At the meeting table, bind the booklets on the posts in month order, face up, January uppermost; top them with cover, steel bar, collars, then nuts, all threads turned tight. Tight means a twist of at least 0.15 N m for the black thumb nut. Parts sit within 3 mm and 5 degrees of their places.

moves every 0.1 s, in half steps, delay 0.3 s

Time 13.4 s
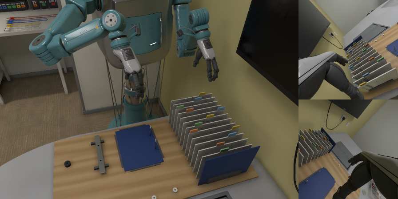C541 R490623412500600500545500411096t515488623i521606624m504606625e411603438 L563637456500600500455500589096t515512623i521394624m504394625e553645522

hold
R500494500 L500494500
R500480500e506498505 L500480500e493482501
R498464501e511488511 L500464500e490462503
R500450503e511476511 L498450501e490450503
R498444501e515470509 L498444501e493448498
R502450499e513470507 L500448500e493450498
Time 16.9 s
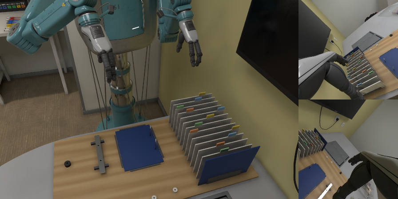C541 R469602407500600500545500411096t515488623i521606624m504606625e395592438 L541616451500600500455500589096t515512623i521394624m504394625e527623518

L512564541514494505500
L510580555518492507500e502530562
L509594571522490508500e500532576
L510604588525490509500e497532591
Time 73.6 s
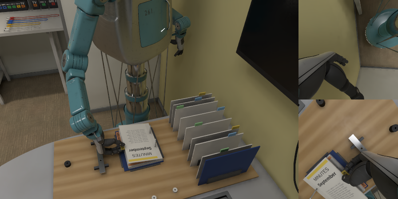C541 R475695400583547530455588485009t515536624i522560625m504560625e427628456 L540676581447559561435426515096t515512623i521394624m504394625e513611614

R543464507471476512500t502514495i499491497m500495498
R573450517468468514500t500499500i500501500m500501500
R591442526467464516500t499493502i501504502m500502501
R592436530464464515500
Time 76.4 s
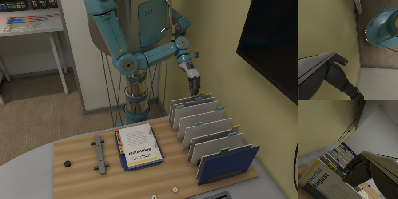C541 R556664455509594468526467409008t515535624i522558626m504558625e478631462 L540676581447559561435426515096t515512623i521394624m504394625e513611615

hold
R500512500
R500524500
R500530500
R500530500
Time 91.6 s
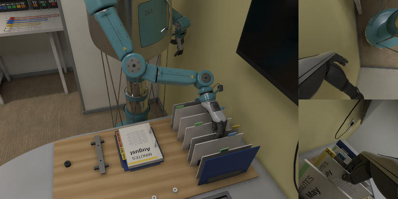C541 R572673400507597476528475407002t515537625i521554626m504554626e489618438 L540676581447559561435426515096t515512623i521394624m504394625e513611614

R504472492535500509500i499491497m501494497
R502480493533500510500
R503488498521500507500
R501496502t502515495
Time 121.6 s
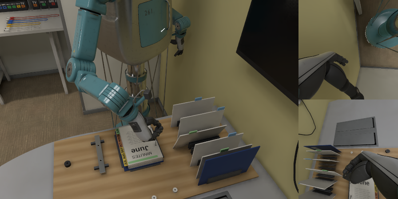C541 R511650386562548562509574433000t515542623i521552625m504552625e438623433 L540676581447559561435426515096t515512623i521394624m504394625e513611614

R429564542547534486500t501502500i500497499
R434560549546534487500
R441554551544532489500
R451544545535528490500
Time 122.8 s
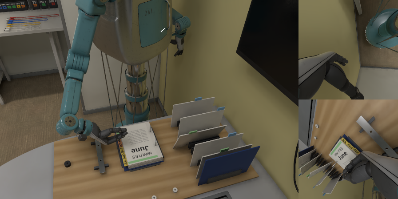C541 R479678406595489528511599501000t515541624i521552625m504553625e429629460 L540676581447559561435426515096t515512623i521394624m504394625e513611614

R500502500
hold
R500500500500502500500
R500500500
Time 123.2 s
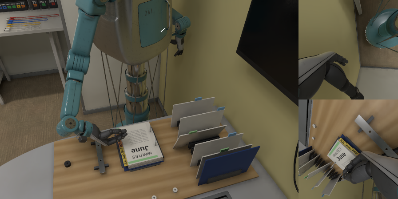C541 R479680406595489528511599502000t515541624i521552625m504553625e429629459 L540676581447559561435426515096t515512623i521394624m504394625e513611614

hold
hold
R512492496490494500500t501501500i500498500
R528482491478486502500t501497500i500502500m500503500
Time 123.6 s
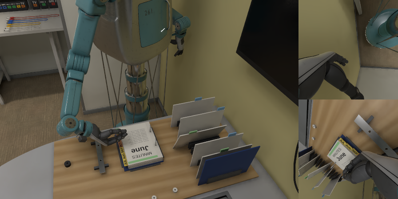C541 R479680406596489527511599502000t515541624i521552625m504553625e429629459 L540676581447559561435426515096t515512623i521394624m504394625e513611614

R556476484469476506500t500493500i500507500m500507500
R578474483461468512500t500493500i500509500m500507500
R591468480458462517500i500507500
R592464482456460519500i500503500
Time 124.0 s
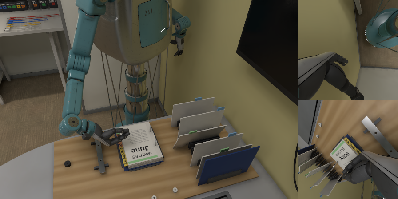C541 R483678405594493534510599493000t515540624i521553625m504554625e430629459 L540676581447559561435426515096t515512623i521394624m504394625e513611614

R589458482455462520500e533500462
R589454482455462520500
R591450483456464521500
R591448483459464522500
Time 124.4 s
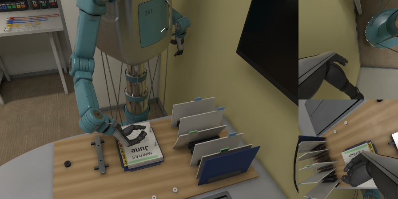C541 R501672402580518557504593464011t515534624i521560625m504560625e434629453 L540676581447559561435426515096t515512623i521394624m504394625e513611614

R592450485459464522500
R593454483460464523500
R594458488461464525500
R595464492461464525500
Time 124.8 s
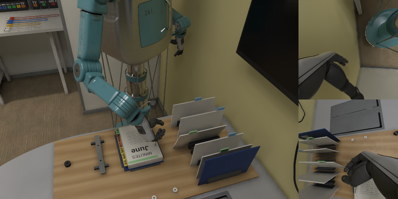C541 R519663399558549565504578438011t515534624i521560625m504560625e443628442 L540676581447559561435426515096t515512623i521394624m504394625e513611614

R597472498462464527500
R598482503462466527500
R597492508461466528500
R595502515462466527500
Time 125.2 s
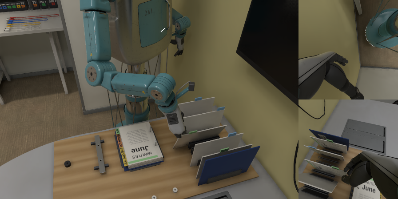C541 R538656397529575559510559420011t515534624i521560625m504560625e459622429 L540676581447559561435426515096t515512623i521394624m504394625e513611614

R580510519467472523500
R562520518472478516500
R533532517482488509500
R509540515492496503500
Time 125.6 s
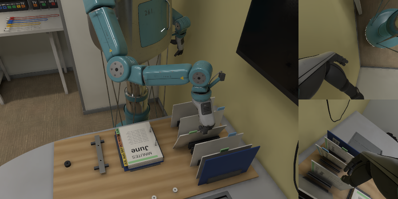C541 R557655398500592539522539410011t515534624i521560625m504560625e480614425 L540676581447559561435426515096t515512623i521394624m504394625e513611614

R497538512
R497530510502500499500
R499518506
R500508503
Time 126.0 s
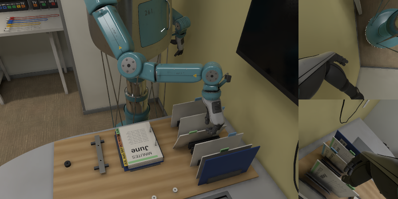C541 R562662401491595529527530408011t515534624i521560625m504560625e489612428 L540676581447559561435426515096t515512623i521394624m504394625e513611614

hold
hold
hold
hold
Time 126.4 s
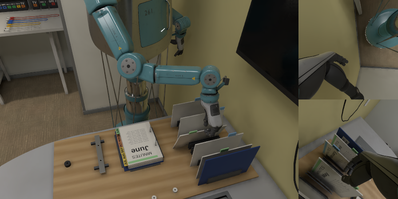C541 R562665402491595530527531409011t515534624i521560625m504560625e489613430 L540676581447559561435426515096t515512623i521394624m504394625e513611614

hold
R498512504497500500500
R496524508494500499500
R497530512493500498500
R497530512493500498500
R497528510493500498500
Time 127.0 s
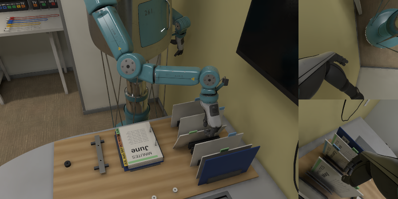C541 R562667402491596528527530408011t515534624i521560625m504560625e488614430 L540676581447559561435426515096t515512623i521394624m504394625e513611614

R496524508494500499500
R496514505
hold
hold
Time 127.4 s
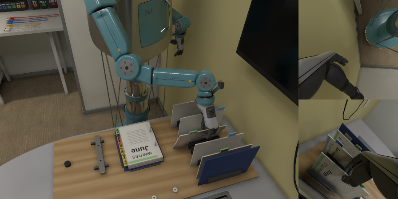C541 R561673404493597524527525407011t515534624i521560625m504560625e486617432 L540676581447559561435426515096t515512623i521394624m504394625e513611614

Rt500501500i500498500m500498500
R500500500t500504500i500496500m500496500
Ri500495500
Ri500495500m500496500
Rt500503500i500495500m500496500
Rt500503500i500495500m500496500
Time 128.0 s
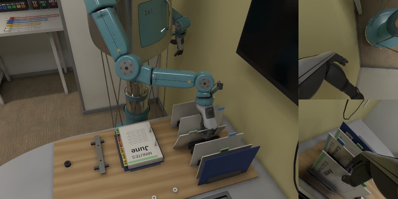C541 R561674405493597523527524407009t515535624i521559625m504558625e486617433 L540676581447559561435426515096t515512623i521394624m504394625e513611614

Rt500498500i500499499m500495500
Rt501505498i499496498m500499499
Rt501512496i499493497m500498498
Rt502519493i499490496m500498497
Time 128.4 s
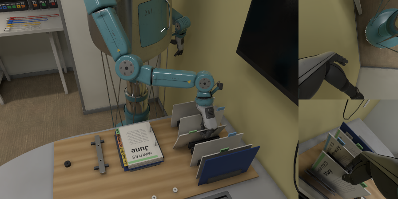C541 R561674405493597523527524407002t515538624i521554626m504554625e486617433 L540676581447559561435426515096t515512623i521394624m504394625e513611614

R500498500499500498500t502516494m500496498
R499488506496500498500
R497476510490500497500i499489496
R495466519486500495500
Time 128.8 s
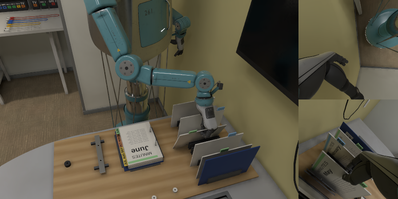C541 R561674405493597523527524407000t515538624i521553625m504554625e486617433 L540676581447559561435426515096t515512623i521394624m504394625e513611614

R492460526481500495500
R490460533478500494500
R490464533479500493500
R492474526485500497500
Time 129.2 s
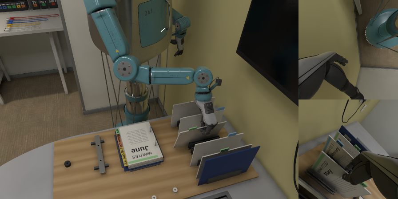C541 R560670407495598517528517405000t515539624i521553625m504554625e483619434 L540676581447559561435426515096t515512623i521394624m504394625e513611614

R495482516489500499500
R499490508
hold
hold
